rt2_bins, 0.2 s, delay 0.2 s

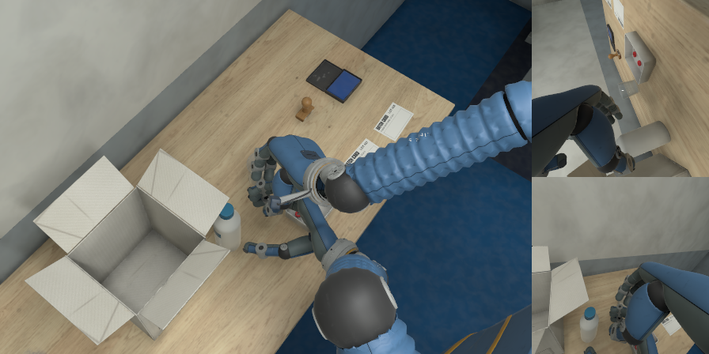R 702 -68 284, 21 21 -96, 72 -69 0, 60, tips 26 32 198, 41 118 200, 11 118 200, -18 64 107. L 706 -43 139, 82 47 -31, -50 87 0, 99, tips 26 -12 198, 37 -138 200, 7 -138 199, -22 -138 194. Camera 417 380 1329, 26 -40 -88, -80 -60 4

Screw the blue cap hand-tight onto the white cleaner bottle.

0 128 128 128 128 128 128 155 128 128 128 128 128 128 128 128 128 128 128 128 127 128 129 128 128 128 90 128 128 128 128 128 128 128 128 128 128 128 128
